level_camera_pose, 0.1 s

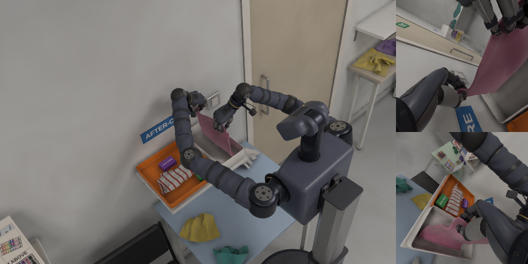R -36 1223 1205, -10 98 18, -87 0 -49, 1, tips 16 41 123, 20 57 125, 4 57 125, -13 53 122, -27 54 109. L -161 1223 1357, -19 93 32, -86 0 -52, 0, tips 16 -43 123, 21 -57 125, 4 -56 124, -12 -52 121, -28 -55 109. Base. Camera 1763, -9 71 70, 99 13 0
R491806551490598518413500451001t500500500i500500500m500500500r500500500l500500500 L460806589481593532414500448000t500500500i500500500m500500500r500500500l500500500 B500500500

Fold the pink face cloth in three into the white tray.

R489807549490598518413500451000t500507497i500495498m500498499l500501500 L457807587481593532414500448000t500495498i499505498m500501500
